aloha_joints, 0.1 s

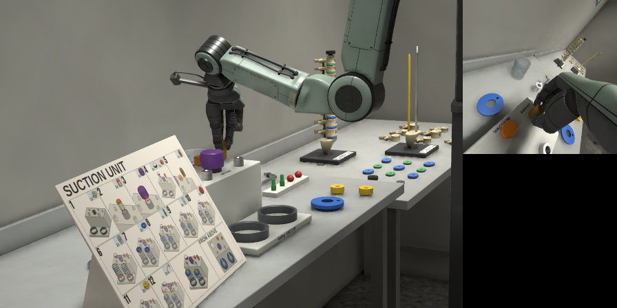R joints 7 3 107 -35 -97 68, 510 -164 181, 3 2 -100, 12 -99 -1, 17, tips 19 37 148, 30 74 149, 7 72 149, -13 51 68. Torso joints 818. Base. Camera -186 1564 568, 35 -91 -22, -93 -35 -4
[0.127, 0.055, 1.870, -0.607, -1.695, 1.186, 0.15, 0.019, 0.037, 0.148, 0.030, 0.074, 0.149, 0.007, 0.072, 0.149, -0.013, 0.051, 0.068, 0.818, 0.000, 0.000, 0.000]

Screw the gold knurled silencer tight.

[0.111, 0.144, 1.765, -0.660, -1.874, 1.434, 0.01, 0.020, 0.058, 0.142, 0.029, 0.068, 0.147, 0.007, 0.067, 0.146, -0.013, 0.051, 0.068, 0.819, 0.000, 0.000, 0.000]
